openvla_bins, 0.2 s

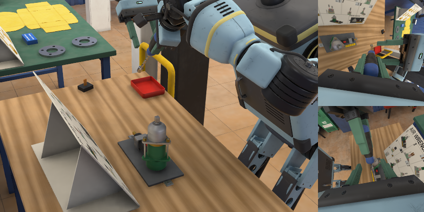R -33 -180 1193, 28 95 -14, -90 20 -39, 55. L -9 -165 1145, -31 35 89, -4 -93 35, 29. Base. Camera 849, 2 -86 -51

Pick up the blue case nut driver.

119 115 143 139 142 130 119 133 124 120 91 162 192 0 128 128 128
